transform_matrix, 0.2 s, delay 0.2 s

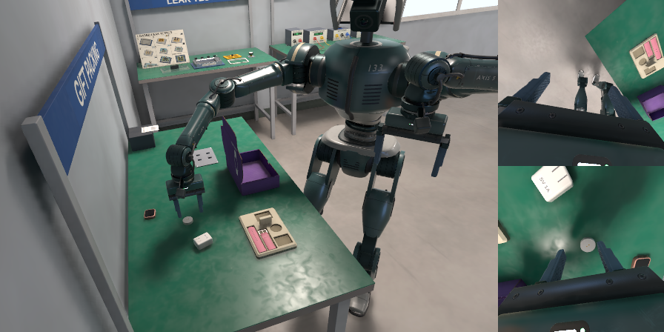R 596 -350 52, 0 0 -100, 77 -64 0, 60. L 456 229 318, 0 0 -100, 0 -100 0, 110. Base. Camera 1157 286 718, -70 -49 -53, -54 84 -6
right matrix: 0.635 0.772 -0.004 0.596 0.772 -0.635 -0.005 -0.350 -0.006 0.000 -1.000 0.052; gripper: 0.060
left matrix: 1.000 0.000 0.000 0.456 0.000 -1.000 0.000 0.229 0.000 0.000 -1.000 0.318; gripper: 0.110
base: 0.000 0.000 0.000

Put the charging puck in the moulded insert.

right matrix: 0.635 0.772 -0.003 0.598 0.772 -0.635 -0.008 -0.368 -0.008 0.003 -1.000 0.052
